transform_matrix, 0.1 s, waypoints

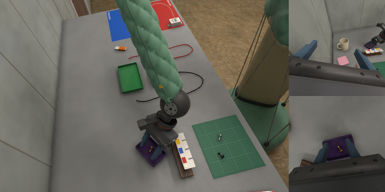R 729 -471 838, 50 -25 -83, -45 -89 0, 50. L 804 -78 1078, 56 -79 -24, -81 -46 -36, 110. Camera 913 -338 1471, -50 -31 -81, -40 91 -10
right matrix: 0.737 -0.452 0.502 0.729 -0.375 -0.892 -0.253 -0.471 0.562 -0.002 -0.827 0.838; gripper: 0.050
left matrix: -0.173 -0.812 0.558 0.804 -0.398 -0.460 -0.793 -0.078 0.901 -0.360 -0.243 1.078; gripper: 0.110

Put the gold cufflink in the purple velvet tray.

right matrix: 0.750 -0.436 0.497 0.703 -0.362 -0.900 -0.243 -0.461 0.554 0.002 -0.833 0.918; gripper: 0.078
left matrix: -0.175 -0.812 0.557 0.804 -0.397 -0.460 -0.794 -0.079 0.901 -0.360 -0.242 1.078
